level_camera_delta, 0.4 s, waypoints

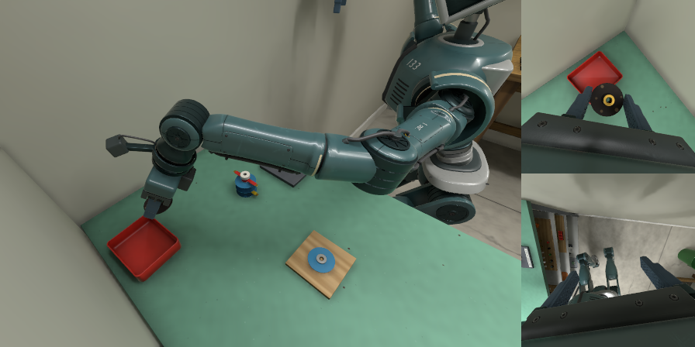R 265 185 1001, 0 100 0, 39 0 92, 110. L -225 380 319, -52 86 3, 4 -1 100, 56. Base. Camera 521, -2 70 71, 100 3 0

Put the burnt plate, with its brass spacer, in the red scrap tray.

R500500500500500500500 L456564465500473500490 B500500500
